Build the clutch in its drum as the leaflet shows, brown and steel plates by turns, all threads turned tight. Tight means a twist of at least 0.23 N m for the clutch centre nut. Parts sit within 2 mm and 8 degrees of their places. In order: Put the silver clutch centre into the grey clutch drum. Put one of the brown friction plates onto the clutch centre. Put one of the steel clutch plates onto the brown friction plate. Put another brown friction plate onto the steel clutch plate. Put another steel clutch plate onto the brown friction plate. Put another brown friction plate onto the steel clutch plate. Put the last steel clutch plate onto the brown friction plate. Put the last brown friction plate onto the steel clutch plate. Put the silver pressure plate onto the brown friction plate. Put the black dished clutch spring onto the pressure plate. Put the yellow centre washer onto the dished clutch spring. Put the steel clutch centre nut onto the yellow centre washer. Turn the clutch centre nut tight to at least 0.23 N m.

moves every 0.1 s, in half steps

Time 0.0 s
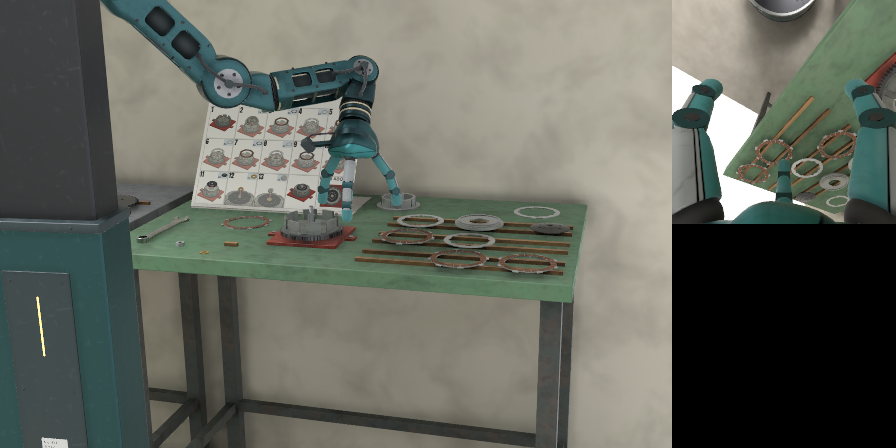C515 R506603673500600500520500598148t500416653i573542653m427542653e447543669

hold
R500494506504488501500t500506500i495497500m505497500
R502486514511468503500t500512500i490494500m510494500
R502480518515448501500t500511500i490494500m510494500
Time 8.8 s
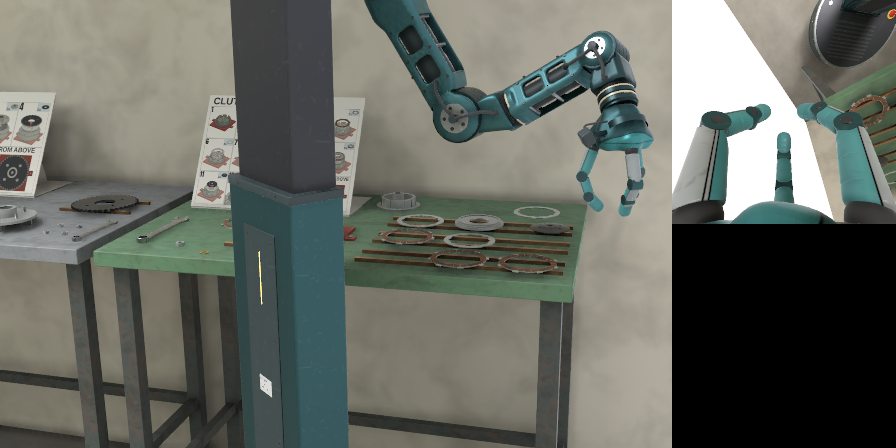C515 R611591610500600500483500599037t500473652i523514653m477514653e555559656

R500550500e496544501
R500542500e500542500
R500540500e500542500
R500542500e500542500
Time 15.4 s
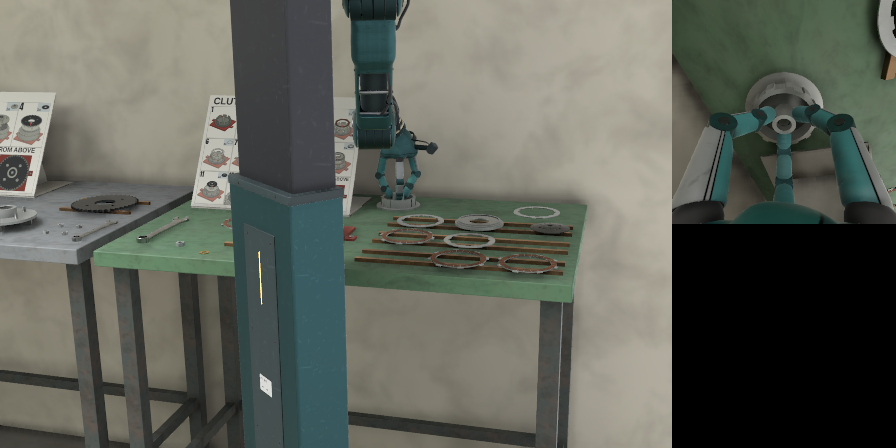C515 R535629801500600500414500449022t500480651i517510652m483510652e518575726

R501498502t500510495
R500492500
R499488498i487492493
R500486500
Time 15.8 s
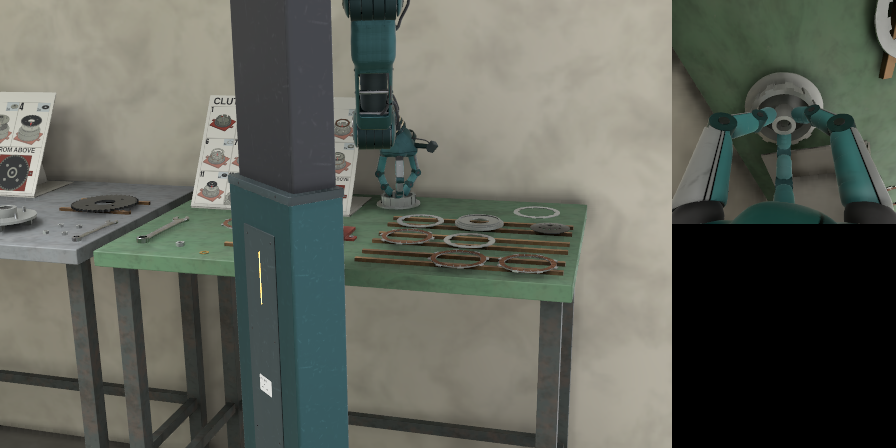C515 R535627801500600500414500449021t500481651i516510652m483510651e518575726

R500476500t500507497i489493494m511493494
R500456500t500508496i488493493m512493493
R504436499500496500500t500510496i486491492m514491492
R509422497500488500500t500511495i484490491m516490491
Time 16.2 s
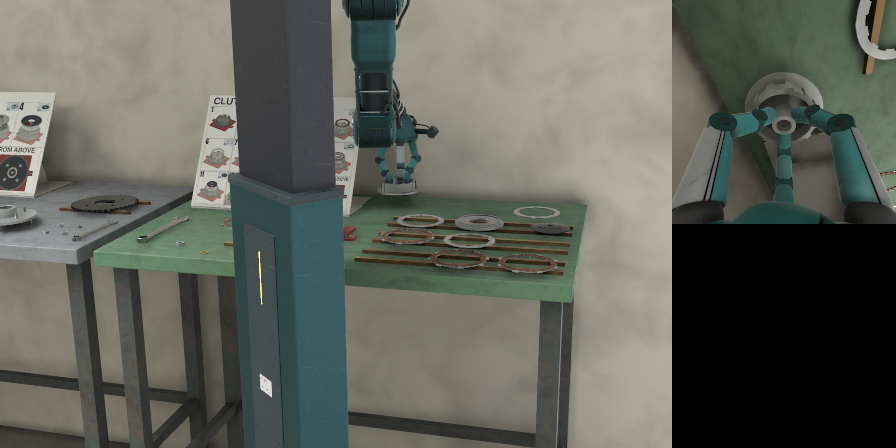C515 R536617801500600501415500447021t500481651i516509652m483510651e518575727

R529428492498482501500t500512494i483490490m517490490
R556450484498480501500
R550474467500480500500i483490490
R513492443500480500500m517489490
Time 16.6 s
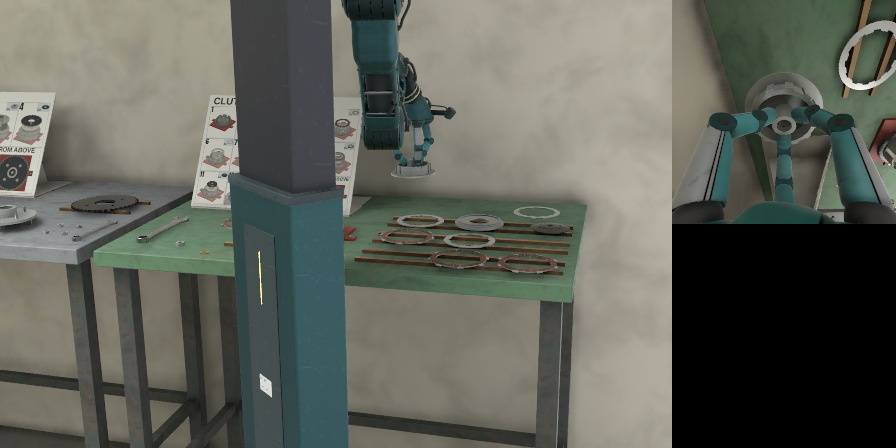C515 R545608795500600500424500435021t500481651i516509652m483510651e523575725

R474498433500480500500
R446498433500480500500
R433498438500480500500
R434500440498480501500
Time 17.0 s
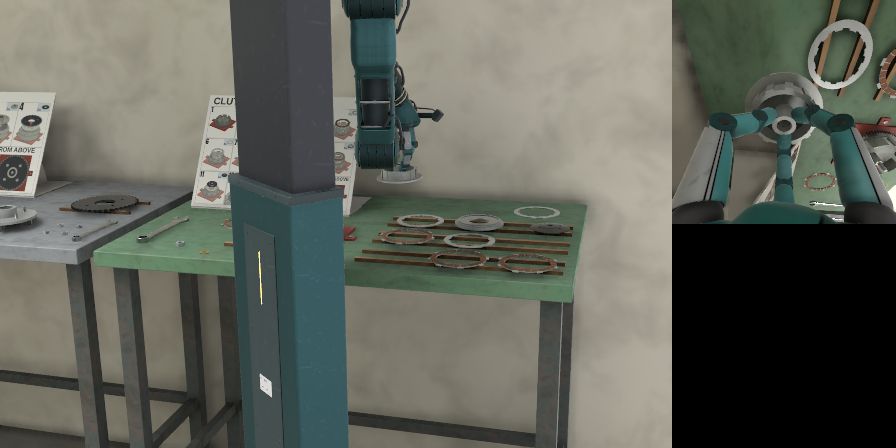C515 R533607781500600501435501424021t500481651i516509652m483510651e519583712

R436502439498480501500m516489490
R436500441498480501500m516489490
R434500440498478501500m516489490
R434500440500478500500m516489490
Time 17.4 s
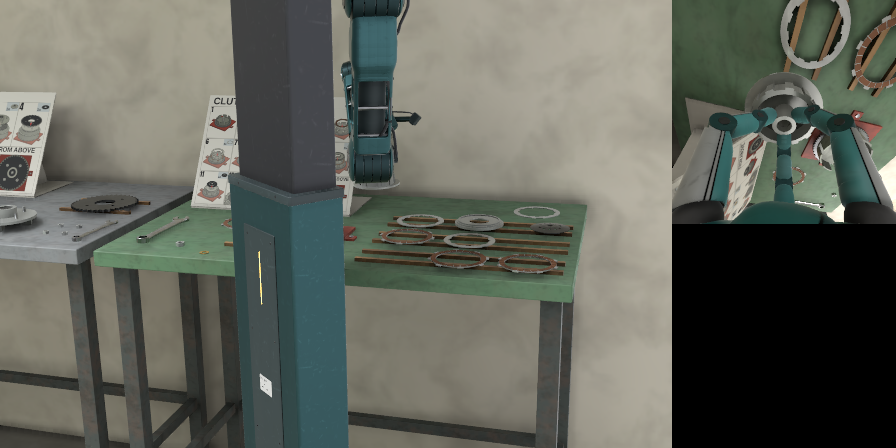C515 R519608768500600500448501415021t500481651i516509652m483510651e514587700

R434500440500480500500m516489490
R434498440498480501500m516489490
R434500440499480503500t500511495m516489490
R436500441499480503500m516489490
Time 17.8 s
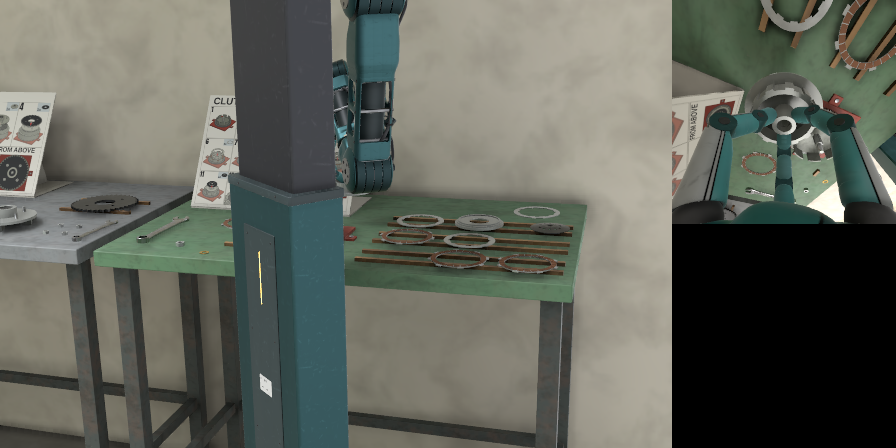C515 R504608755500600501462501408021t500481651i516509652m484510651e513590689

R436500439498480501500m516489490
R434500440498480501500m516489490
R437500443498480501500m516489490
R440500446499482503500m516489490
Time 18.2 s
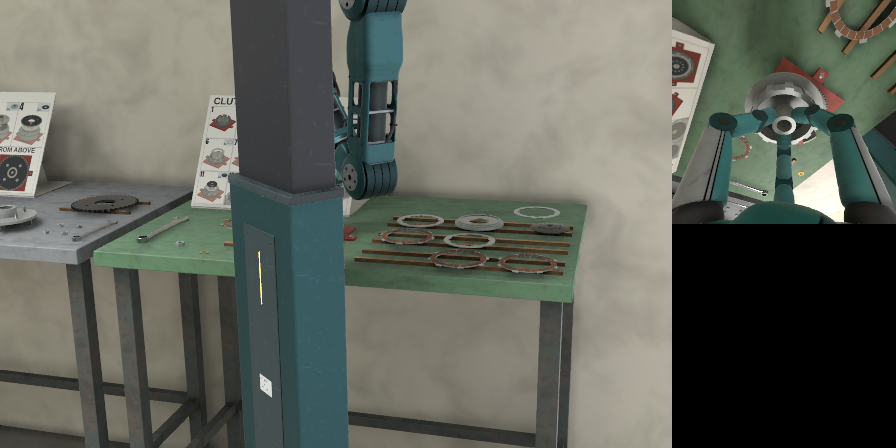C515 R490608742501600501476501403021t500481651i516509652m484510651e514591681

R451504455499486503500m516489490
R463506466498488501500m516488490
R479506480498492501500m516488490
R489502493m516488490
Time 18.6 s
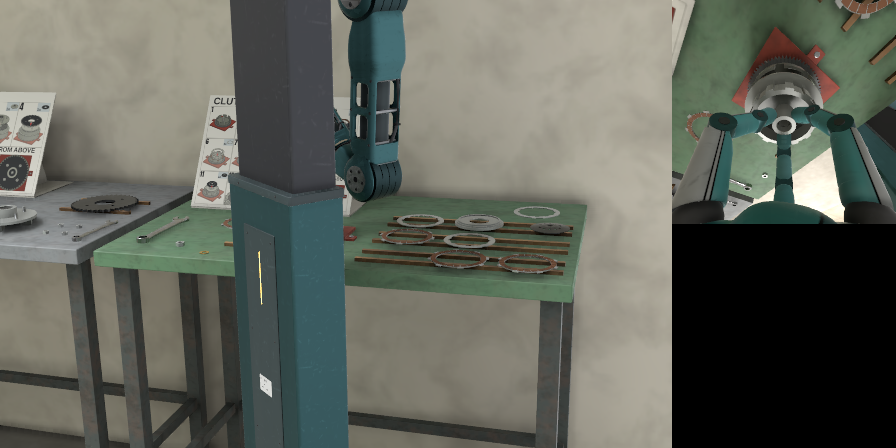C515 R483609735500600500484500401021t500481651i516509652m484510651e515591678

Rm516488490
Ri483489490m516488490
Ri483489490m516488490
R502500499499500503500i483489490m516488490
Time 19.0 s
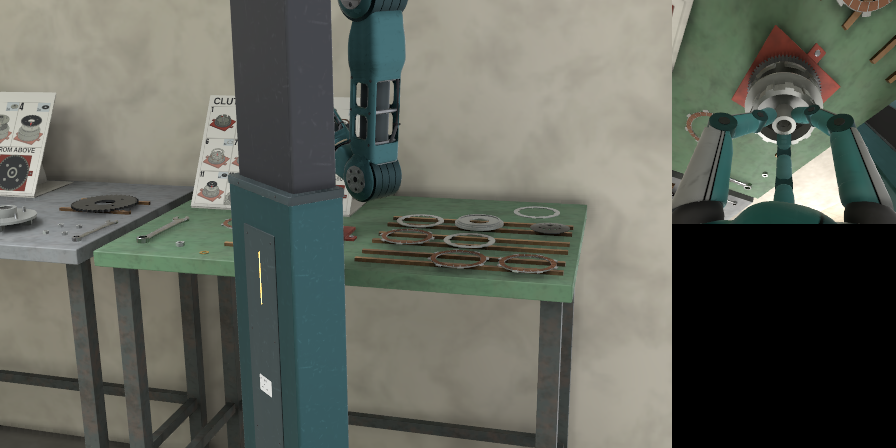C515 R483609735500600500484500401021t500481651i516509652m484510651e515591678

R502502499496500508500i483489490m516488490
R502504499496500508500i483489490m516488490
R502506499i483489490m516488490
R502510499i483489490m516488490
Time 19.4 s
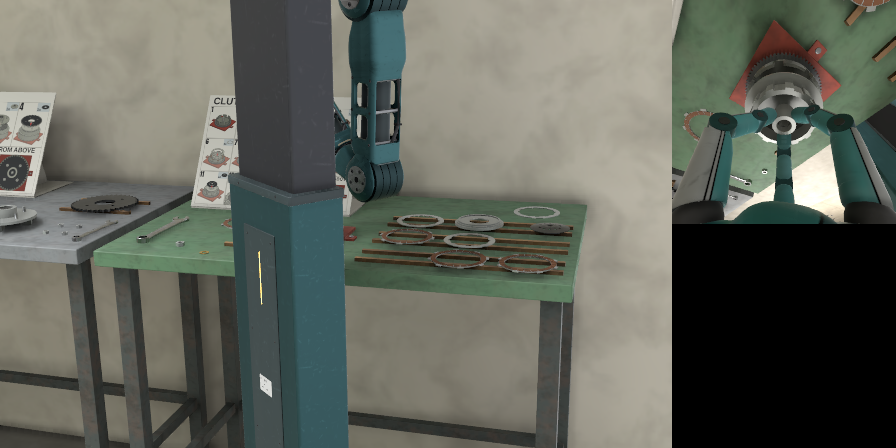C515 R483610735496600498484497401021t500481651i516509652m484510651e516591677

R500510500i484489490m516488490
R500510500i484489490m516488490
R500510500i484489490m516488490
R500510500i484489490m516488490
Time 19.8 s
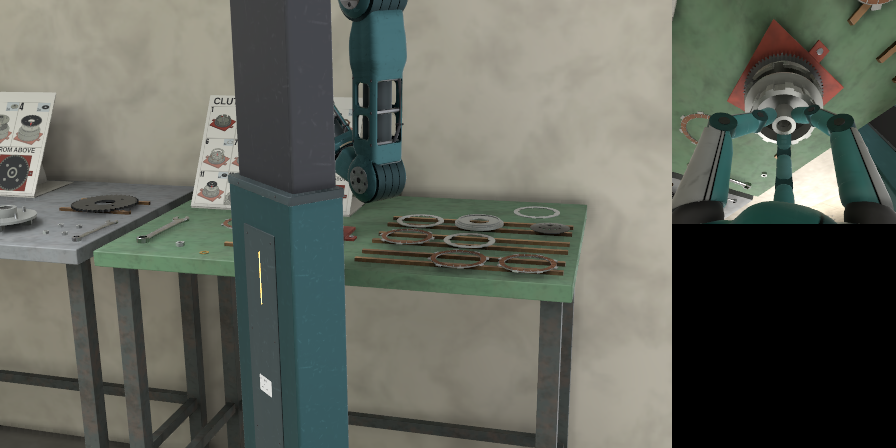C515 R483613735496600498484497401021t500481651i516509652m484510651e517591676

R500510500i484489490m516488490
R500510500i484489490m516488490
R500510500i484489490m516487490
R502510499i484489490m516487490
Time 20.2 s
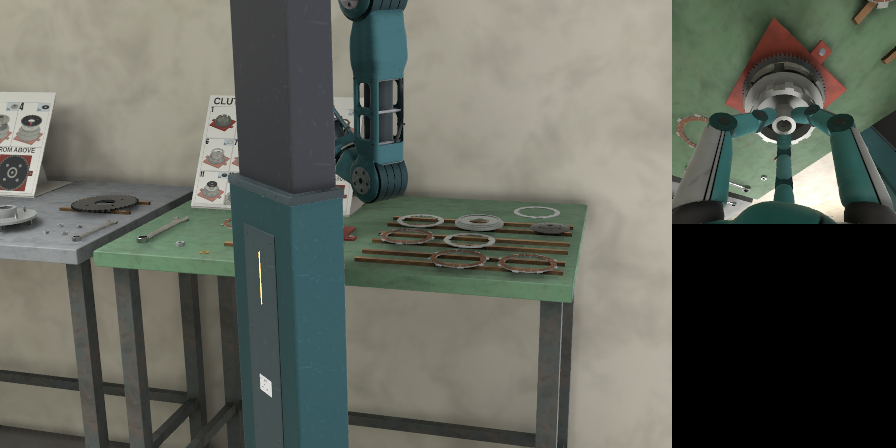C515 R483616735496600498484497401021t500481651i516509652m484509651e518591675

R502510499i484489490m516487490
R500510500i484489490m515487490
R500510500i484489490m515487490
R500510500i484489490m515487490
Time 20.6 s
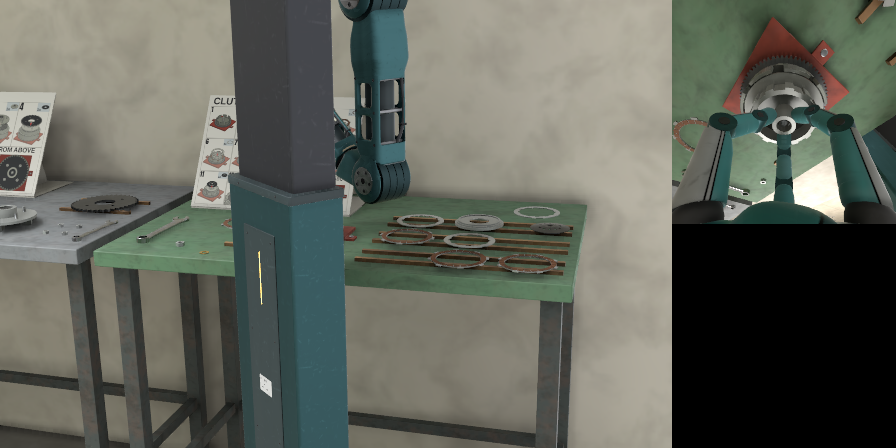C515 R483618735496600498484497401021t500481651i516509652m484510651e519591673

R500510500i484489490m515487490
R500510500i484489490m515487490
R500510500i484489491m515487490
R500510500i484489491m515487490
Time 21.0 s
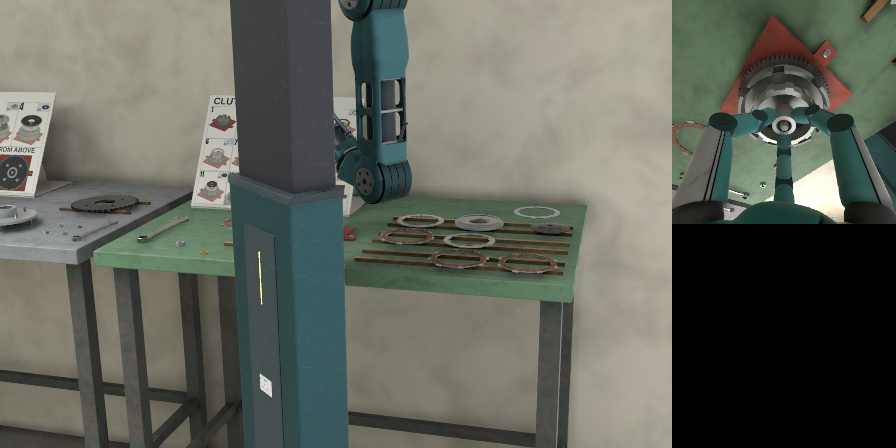C515 R483621735496600498484497401021t500481651i516509652m484510651e519591672

R500510500i484489490m515487490
R500510500i484489490m515487490
R500508500i484489490m515487490
R500506500i485490491m516486490
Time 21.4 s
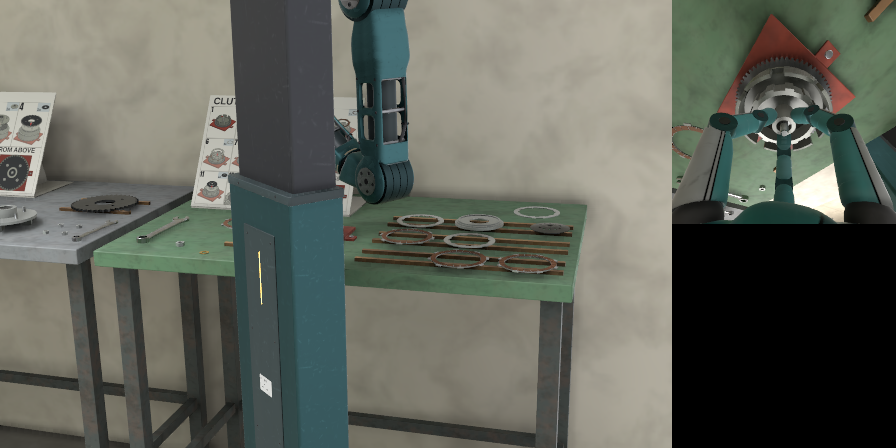C515 R483622735496600498484497401020t500482650i515509651m483510651e520590672

R500504500i485490491m516486489
Ri485490492m516486489
Ri485490492m516486489
R500500500500500500500i485490492m516486489
Ri485490491m516486489
R500500500i485490491m516486489
Ri485490491m516485489
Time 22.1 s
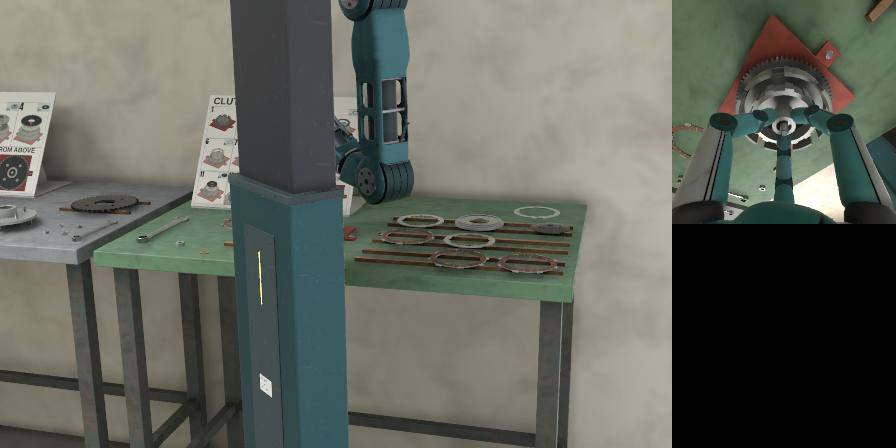C515 R483622735496600498484497401020t500482650i515509651m483510651e520590671

Rt499511495i486491492m516485489
Rt499511495i486491492m517485489
R500500500t499511495i486491492m517485489
Rt499511495i486491492m517485489
R500498500t499511495i486491492m517485489
Rt499511495i486491492m517485489
Rt499511495m517485489
Rt499511495m517485489
Rt499511495m517485489
R500500500t500506497i492495496m510491494
Rt500501500i499500500m501499500
Rt500499500i501500500m499500500
Rt500498500i501501500m499501500
Rt500498500i502501500m499501500
Rt500498500i502501500m498501500
Rt500497500i503501500m498501500
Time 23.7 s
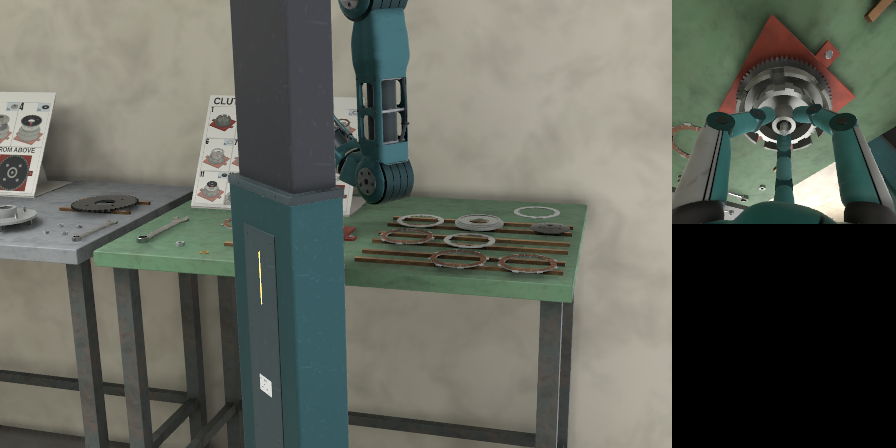C515 R483622735496600498484497401027t500478651i518511651m480512652e520590671

Ri504502500m498501500
Rt500497501m498501500
Rt500497501i503502501m498501500
Rt500497501
R500498500i502501501
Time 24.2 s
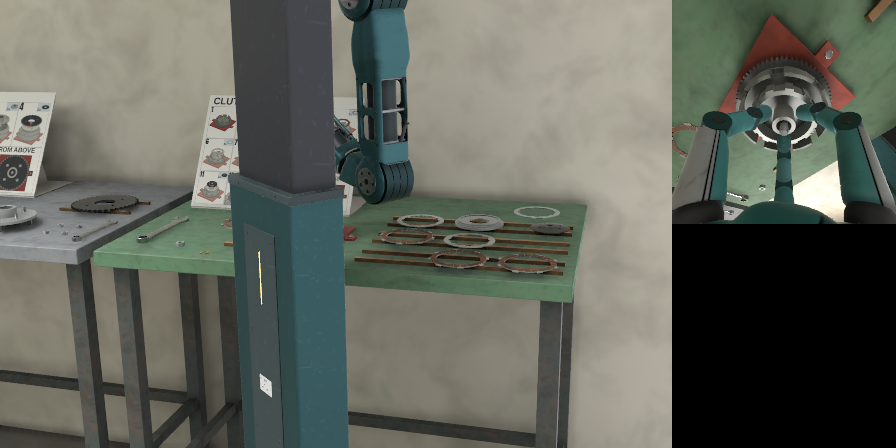C515 R483622735496600498484497401035t500474652i522513652m477513652e520590671

R500492500
R500484500
R500484500
hold
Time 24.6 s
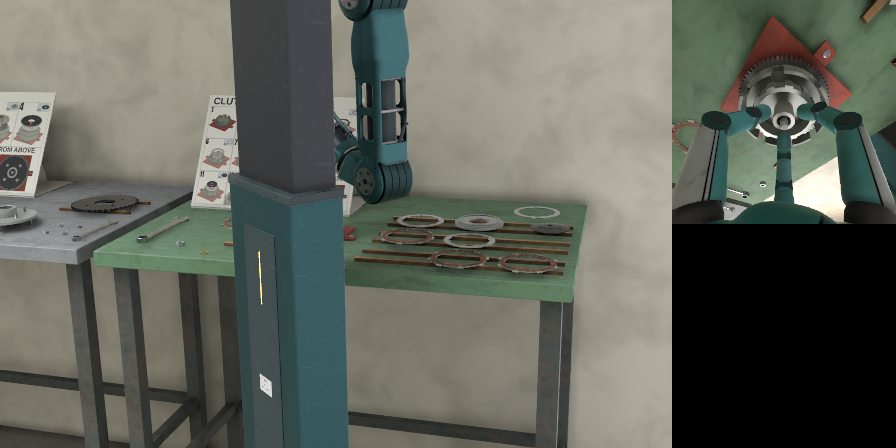C515 R484620735496600498484497401036t500474652i523513652m477513652e520590672

hold
hold
R498482501501500497500
R498466501503500495500
